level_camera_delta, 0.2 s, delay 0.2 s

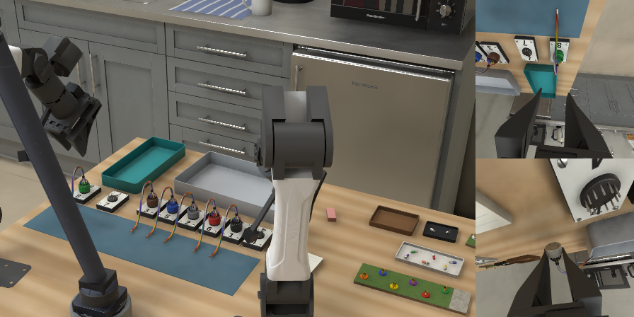R 137 743 1136, 46 72 52, -75 1 66, 24. L -339 652 1254, 30 83 46, -81 -3 58, 42. Camera 778, 0 47 88, 100 -1 0

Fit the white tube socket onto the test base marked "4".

R498512498500500500490 L500500500500500500500
